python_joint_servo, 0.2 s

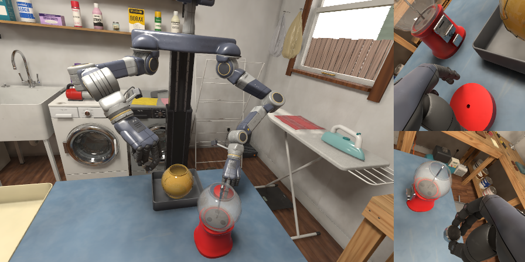R joints 42 85 -77 61 102 -68 -40, 644 -219 1134, 0 0 -100, 60 80 0, 18, tips 14 30 124, 24 66 125, 5 59 125, -10 43 56, -22 42 51. L joints 51 61 -122 91 24 -33 52, 484 125 863, 0 0 -100, -88 47 0, 96, tips 15 12 123, 23 -106 124, 6 -106 125, -10 -40 66, -21 -39 60. Torso joints 715. Base. Camera 1120 -219 1468, -87 25 -43, 24 97 9
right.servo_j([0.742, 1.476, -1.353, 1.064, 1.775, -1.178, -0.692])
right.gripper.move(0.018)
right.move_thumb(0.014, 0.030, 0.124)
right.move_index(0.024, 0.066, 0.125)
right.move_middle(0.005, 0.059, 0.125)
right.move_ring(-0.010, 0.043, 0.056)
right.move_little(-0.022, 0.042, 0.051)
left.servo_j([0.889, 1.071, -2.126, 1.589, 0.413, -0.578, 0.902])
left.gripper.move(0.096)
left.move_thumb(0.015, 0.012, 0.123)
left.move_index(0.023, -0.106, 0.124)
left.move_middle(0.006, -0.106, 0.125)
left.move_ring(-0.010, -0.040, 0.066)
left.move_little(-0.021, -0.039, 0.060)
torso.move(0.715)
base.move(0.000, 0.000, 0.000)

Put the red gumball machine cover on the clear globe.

right.gripper.move(0.003)
right.move_thumb(0.017, 0.048, 0.119)
right.move_index(0.022, 0.052, 0.121)
right.move_middle(0.005, 0.055, 0.124)
right.move_ring(-0.011, 0.042, 0.056)
right.move_little(-0.021, 0.041, 0.051)
left.servo_j([0.891, 1.037, -2.131, 1.559, 0.387, -0.565, 0.898])
left.move_middle(0.006, -0.107, 0.125)
